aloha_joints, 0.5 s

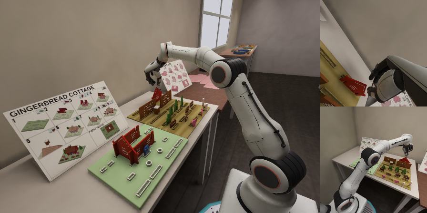R joints 26 35 54 -11 53 -53, 791 -357 153, 8 -40 -91, 100 7 5, 22, tips 21 45 177, 33 88 178, 9 88 178, -14 57 94, -31 56 85. Torso joints 333. Base. Camera 177 470 482, 51 -73 -46, -83 -56 -5
[0.455, 0.606, 0.936, -0.188, 0.932, -0.931, 0.16, 0.021, 0.045, 0.177, 0.033, 0.088, 0.178, 0.009, 0.088, 0.178, -0.014, 0.057, 0.094, -0.031, 0.056, 0.085, 0.333, 0.000, 0.000, 0.000]

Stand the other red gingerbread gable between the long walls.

[0.459, 0.596, 1.017, -0.146, 0.851, -0.932, 0.16, 0.021, 0.045, 0.177, 0.033, 0.088, 0.178, 0.009, 0.088, 0.178, -0.014, 0.057, 0.094, -0.030, 0.056, 0.085, 0.333, 0.000, 0.000, 0.000]
